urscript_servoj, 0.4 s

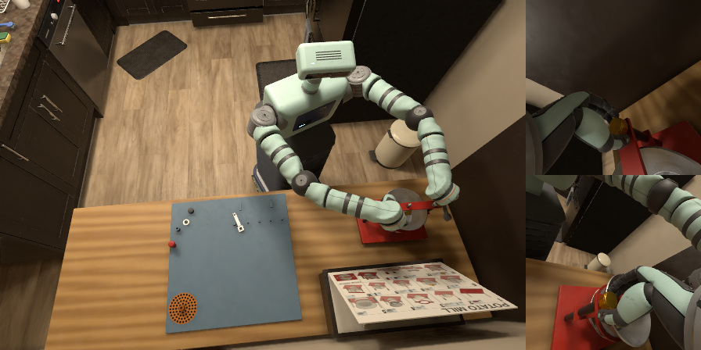R joints 98 22 -50 43 148 -116 -31, 564 16 211, 0 0 -100, -42 91 0, 29, tips 12 18 104, 18 60 105, 3 60 105. L joints 110 34 -91 46 126 -134 160, 652 222 212, 0 0 -100, -12 -99 0, 30, tips 13 -18 104, 18 -61 105, 3 -60 105. Torso joints 228. Base. Camera 665 -517 1207, -38 19 -90, 46 89 -1
servoj([1.7150, 0.3863, -0.8752, 0.7524, 2.5870, -2.0259, -0.5363]) # right
rq_move(163) # right
set_thumb([0.012, 0.018, 0.104]) # right
set_index([0.018, 0.060, 0.105]) # right
set_middle([0.003, 0.060, 0.105]) # right
servoj([1.9213, 0.5957, -1.5956, 0.7999, 2.2039, -2.3328, 2.8009]) # left
rq_move(161) # left
set_thumb([0.013, -0.018, 0.104]) # left
set_index([0.018, -0.061, 0.105]) # left
set_middle([0.003, -0.060, 0.105]) # left
set_torso([0.228])
set_base([0.000, 0.000, 0.0000])

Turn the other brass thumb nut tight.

servoj([1.6486, 0.5151, -0.9018, 1.0411, 2.3860, -1.7301, -0.2924]) # right
rq_move(255) # right
set_thumb([0.015, 0.042, 0.097]) # right
set_index([0.017, 0.043, 0.101]) # right
set_middle([0.003, 0.050, 0.102]) # right
servoj([1.8814, 0.7402, -1.5014, 1.0671, 1.9989, -2.1687, 2.5486]) # left
rq_move(232) # left
set_thumb([0.015, -0.038, 0.099]) # left
set_index([0.017, -0.048, 0.102]) # left
set_middle([0.003, -0.052, 0.103]) # left
set_base([0.000, 0.000, 0.0003])
